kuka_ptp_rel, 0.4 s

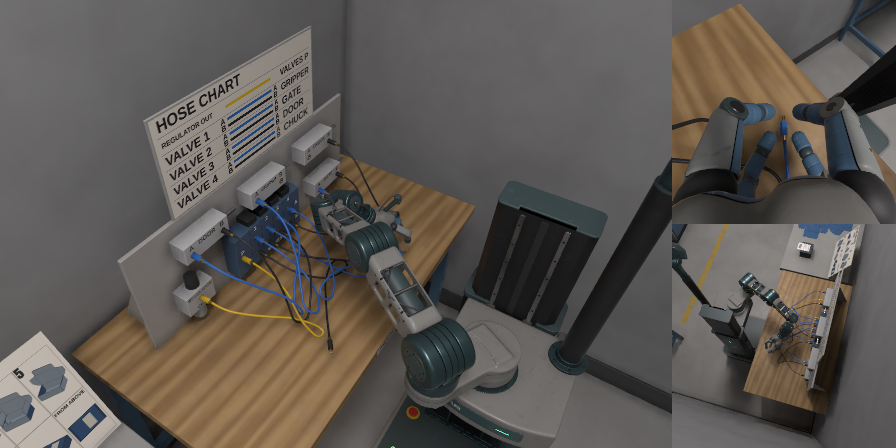R joints 29 89 66 50 71 46 174, -218 -370 76, -53 40 -75, 85 25 -47, 39, tips 0 -29 158, 29 0 158, 0 29 158, -29 0 158. Torso joints 576. Base. Camera 788 41 1146, -62 -39 -69, -54 84 1

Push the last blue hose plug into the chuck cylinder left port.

PTP_REL {A1 0.17, A2 -0.04, A3 0.95, A4 -1.06, A5 0.65, A6 0.08, A7 -0.08}
